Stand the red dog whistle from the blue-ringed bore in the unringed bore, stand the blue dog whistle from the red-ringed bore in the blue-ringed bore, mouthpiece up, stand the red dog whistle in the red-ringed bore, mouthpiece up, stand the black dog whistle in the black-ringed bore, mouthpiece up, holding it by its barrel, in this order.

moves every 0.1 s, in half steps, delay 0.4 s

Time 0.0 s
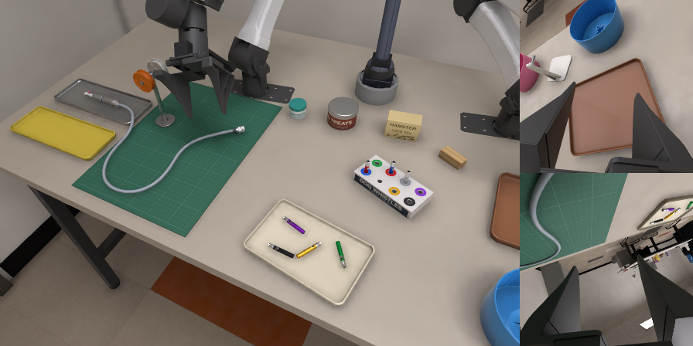C547 R463621406497562421598485485075 L611622358472560425446555564075

hold
R513502498502496501500
R533508497504492499500
R553510493507486498500
R567510489509482499489
R580510483510476501500
R588508478509474503490
R598506475511470504500
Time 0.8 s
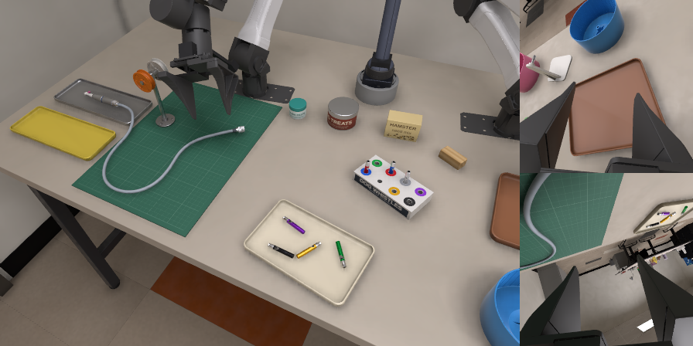C547 R468621405501563422598486490075 L611622358472560425446555564075

R607504473511468506491
R612502471508466507500
R617500468506464506490
R616500470506464508500
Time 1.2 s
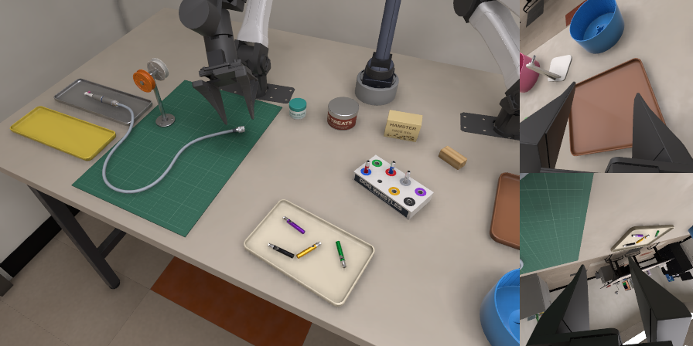C547 R485624401513569429599487506054 L611622358472560425446555564075

R616500470503466510491
R614504472503466510500
R609506472503468510500
R600506475501470509500
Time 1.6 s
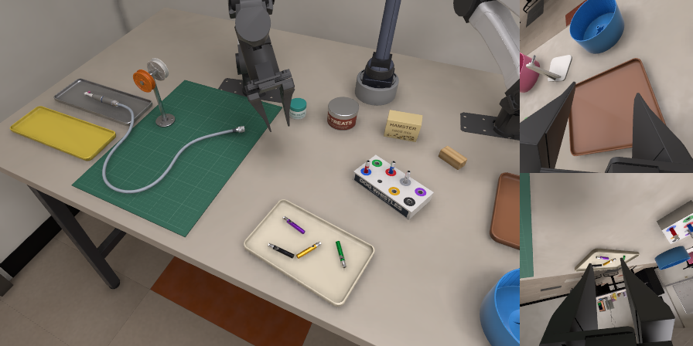C547 R508625396526574438595491529035 L611622358472560425446555564075

R588504478499474508500
R574502481497478508500
R565502484498482506497
R544500488499486504497
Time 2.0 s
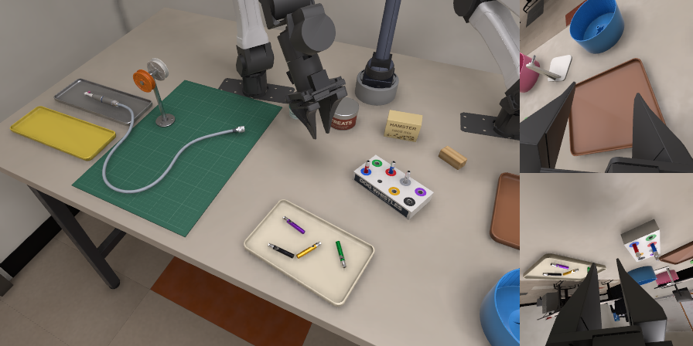C547 R529627391534577446587497549026 L611622358472560425446555564075

R525498490
hold
hold
hold
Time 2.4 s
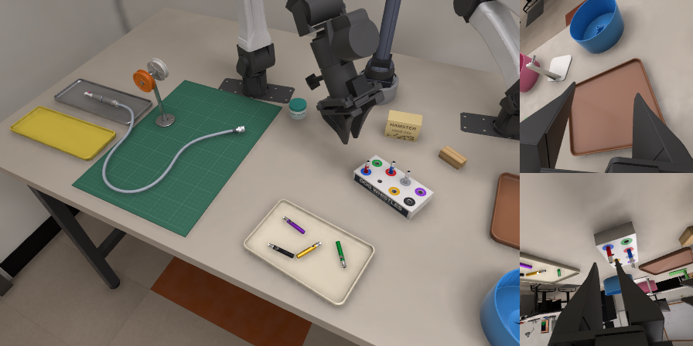C547 R540628389537578450580500560023 L611622358472560425446555564075

hold
R506508494497498503500
R506518489
R512526479494498504500
R515532474492498506500
R518538472492498506500
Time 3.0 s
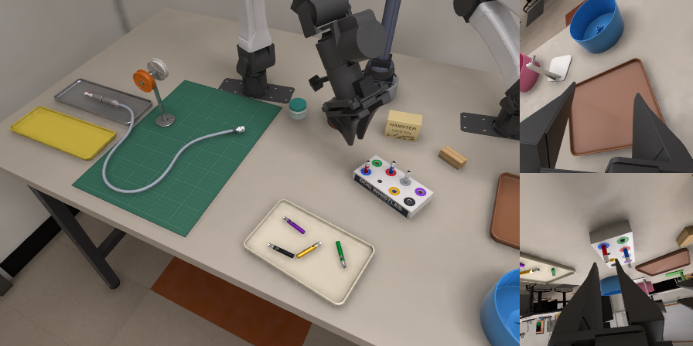C547 R541628388537578450580501560023 L611622358472560425446555564075

R517540476492498504497
R512538483497498503497
R507534492499498502497
R506528496
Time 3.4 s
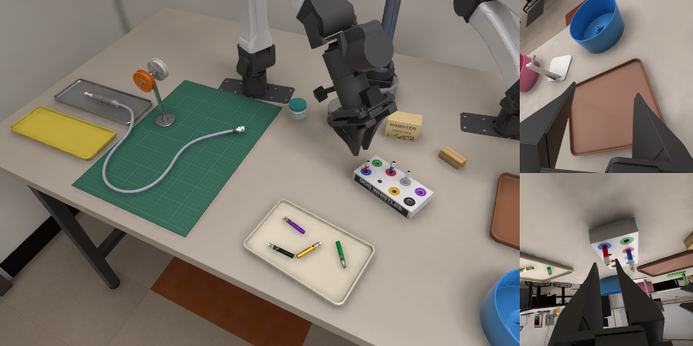C547 R544632383536576446579505561023 L611622358472560425446555564075

R504524499501500503492
R503516499501500503500
R500512500501500503492
R500506500500500500500
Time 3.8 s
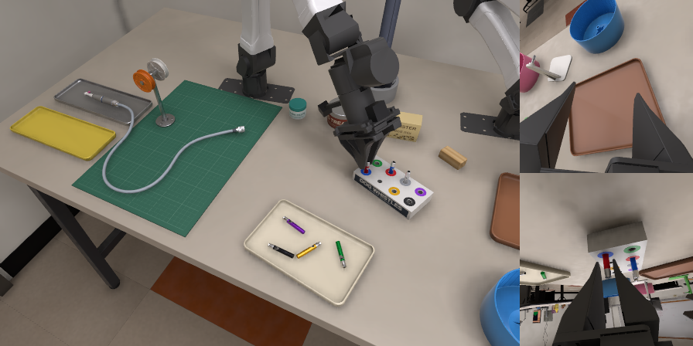C547 R546637380536575445579507561017 L611622358472560425446555564075

hold
hold
R500494500
R499480497498500499500
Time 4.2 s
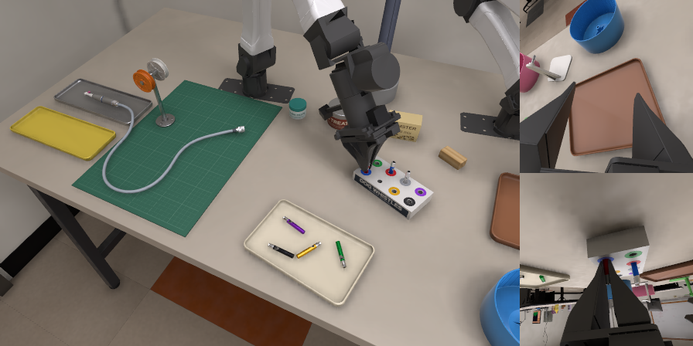C547 R547638380536575445579507561007 L611622358472560425446555564075

R501468498499500497500
R501458498
R501454498
R501458496499502497500
R510472491501502498500
R518486485500500500500
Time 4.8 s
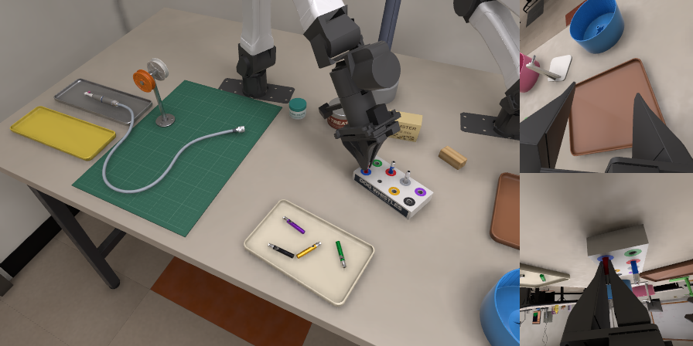C547 R546636380536576445579506561007 L611622358472560425446555564075

R524494474
R526502473500502500500
R525506477498500499500
R519510483498500499500
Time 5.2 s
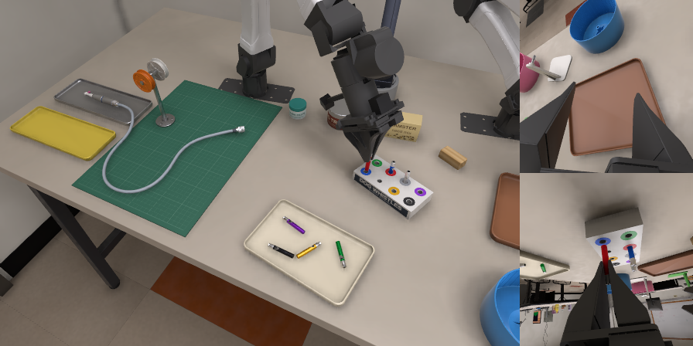C547 R547630379536575445579506560007 L611622358472560425446555564075

R510512491
R505512498500500500500
R504508499500500500500
R502510501
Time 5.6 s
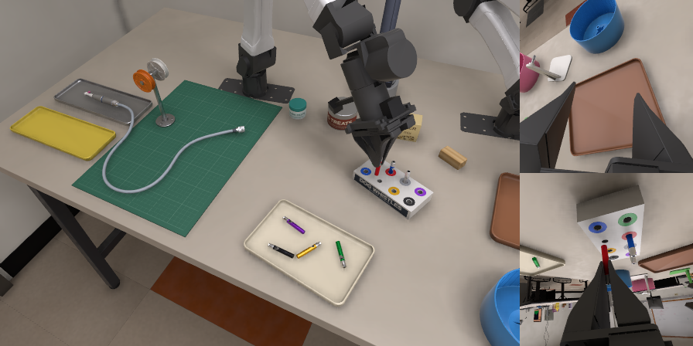C547 R551631375536575444580506560007 L611622358472560425446555564075

hold
hold
R504510501
R504512499502500501500
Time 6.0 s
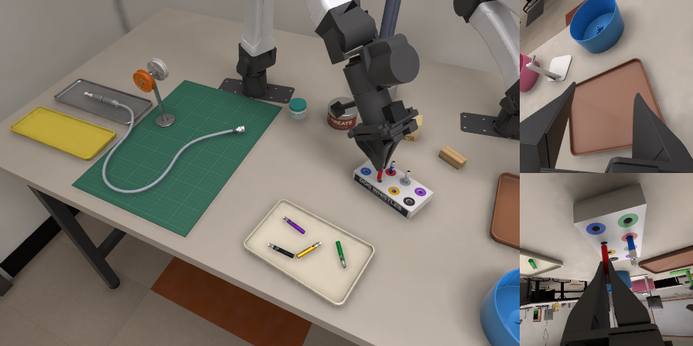C547 R552632374536575444580506560007 L611622358472560425446555564075

R504514499
R503516499502500501500
R503516497502500501500
R504518499
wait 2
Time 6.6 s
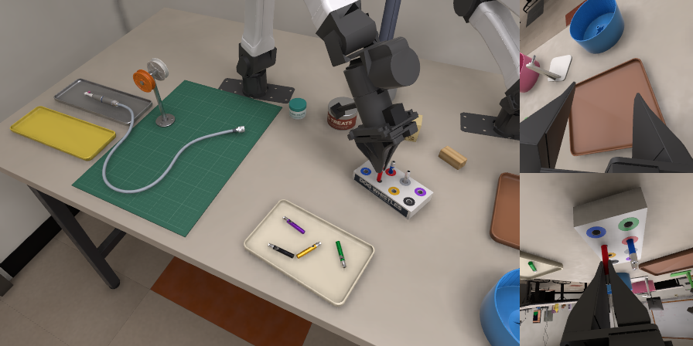C547 R552633374536575445580506560007 L611622358472560425446555564075

hold
R499514502
R499518504501500503500
R501526504
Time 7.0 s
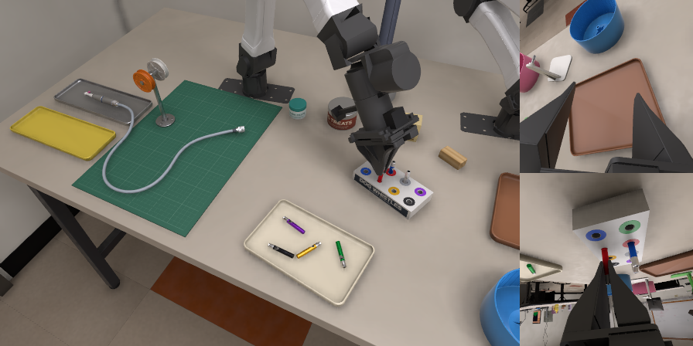C547 R552634374536575445579506560007 L611622358472560425446555564075

R499530502
R499530504501500503500
R499524504501500503513
hold
hold
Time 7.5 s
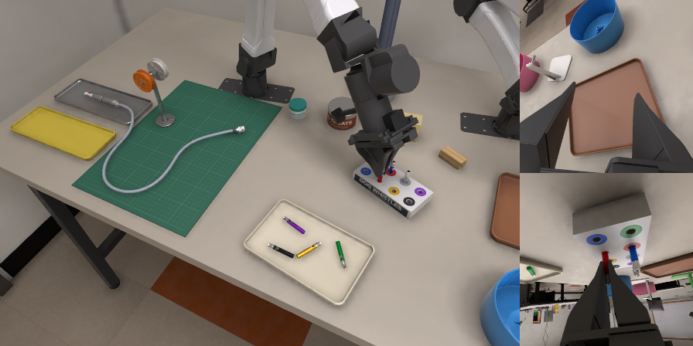C547 R552637374536575445580506560007 L611622358472560425446555564075

hold
hold
hold
hold
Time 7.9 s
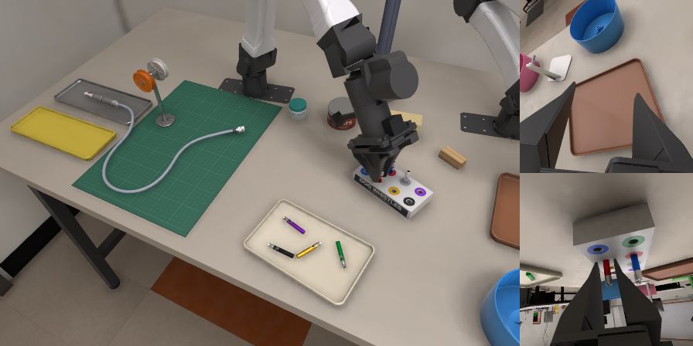C547 R552638374536575445580507560020 L611622358472560425446555564075

R500494500500500500500
R502478501498500499500
R504462501
R503448499
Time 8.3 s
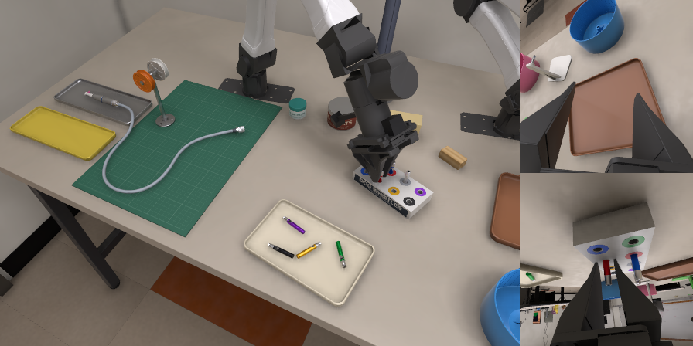C547 R552638374536575445580507560020 L611622358472560425446555564075

R511444499
R514450507495500496503
R521470520497498497500
R523488531497496497500
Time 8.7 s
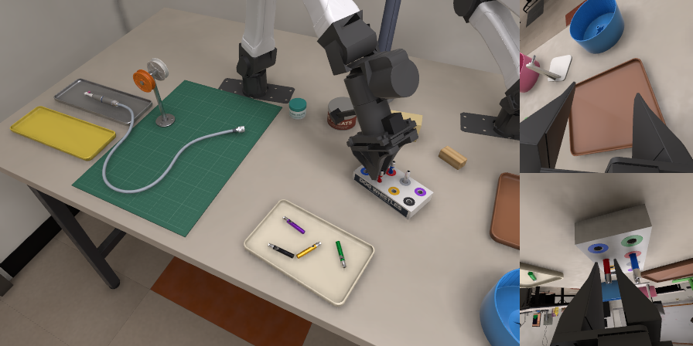C547 R551635375535577446579507560020 L611622358472560425446555564075

R520496533499494497500
R514498528
R509498518
R502498511498500499500
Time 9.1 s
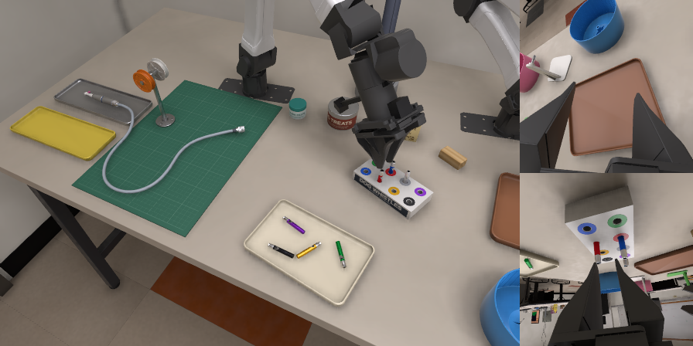C547 R555630378537575445578506562023 L611622358472560425446555564075

hold
hold
R502504501500500500500
R503514499
